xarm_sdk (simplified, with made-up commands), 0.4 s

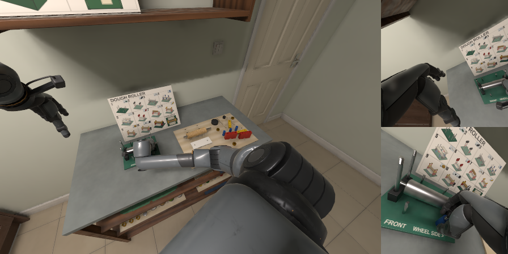R 612 -152 48, 4 2 -100, 84 -54 3, 24, tips 17 27 124, 25 67 124, 6 67 124, -13 40 65. L 604 58 430, 0 0 -100, -100 0 0, 96, tips 17 13 122, 29 -106 123, 6 -107 125, -18 -107 121. Base. Head -41 45. Camera 111 -53 713, 53 -46 -71, -66 -75 0
right.set_servo_cartesian([611.7, -152.1, 47.7, 178.5, -2.0, 57.2])
right.set_gripper_position(212)
right.move_thumb(16.5, 26.6, 123.8)
right.move_index(25.4, 67.2, 124.4)
right.move_middle(5.6, 66.9, 124.4)
right.move_ring(-13.1, 40.1, 64.5)
left.set_servo_cartesian([603.8, 58.0, 430.3, 180.0, 0.0, -90.0])
left.set_gripper_position(850)
left.move_thumb(16.8, 12.6, 122.0)
left.move_index(29.1, -106.0, 123.5)
left.move_middle(5.6, -106.9, 124.6)
left.move_ring(-18.0, -107.0, 121.0)
base.move(0.0, 0.0, 0.0)
head.move(-41.3, 45.4)

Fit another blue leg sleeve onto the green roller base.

right.set_servo_cartesian([611.6, -152.4, 60.6, 178.5, -2.0, 57.2])
right.set_gripper_position(263)
right.move_thumb(16.5, 23.5, 123.8)
right.move_index(25.3, 70.5, 124.4)
right.move_middle(5.6, 69.9, 124.4)
right.move_ring(-13.3, 40.3, 65.7)
left.set_servo_cartesian([603.9, 58.0, 430.2, 180.0, 0.0, -90.0])
head.move(-41.2, 45.5)
